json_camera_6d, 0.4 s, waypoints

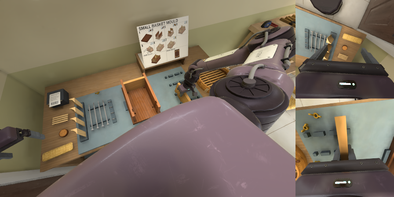R 267 -30 853, 0 48 88, -93 31 -17, 18. L -496 192 451, 0 48 88, -80 52 -28, 110. Base. Head -36 61. Camera 823, 0 -48 -88
{"right": {"position": [0.267, -0.030, 0.853], "rotation": [0.359, 0.819, -0.448, -0.933, 0.314, -0.174], "gripper": 0.018}, "left": {"position": [-0.496, 0.192, 0.451], "rotation": [0.594, 0.707, -0.384, -0.805, 0.521, -0.284], "gripper": 0.110}, "base": [0.000, 0.000, 0.000], "head": [-0.636, 1.071]}

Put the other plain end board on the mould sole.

{"right": {"position": [0.251, -0.091, 0.727], "rotation": [0.706, 0.622, -0.338, -0.708, 0.619, -0.340], "gripper": 0.001}, "left": {"position": [-0.495, 0.192, 0.451], "rotation": [0.593, 0.707, -0.384, -0.805, 0.521, -0.283], "gripper": 0.110}, "base": [0.000, 0.000, 0.000], "head": [-0.635, 1.071]}
